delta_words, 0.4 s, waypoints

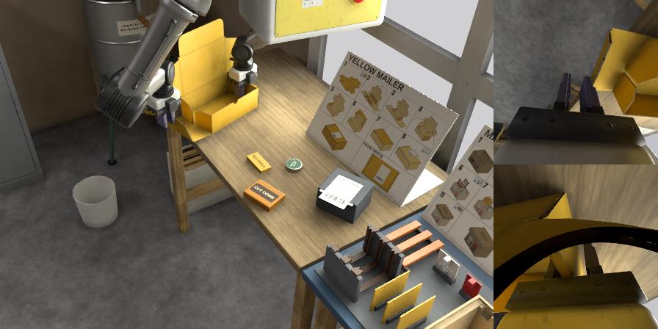R -7 1030 1608, -1 100 0, 68 1 73, 26. L -248 970 1347, 1 100 1, 68 -1 73, 18. Base. Camera 1059, 0 65 76, 100 -1 0

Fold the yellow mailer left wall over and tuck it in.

R down 7 near 2 tipright 1 L right 33 up 32 away 36 tipaway 5 tipright 5 open 42 B500500500
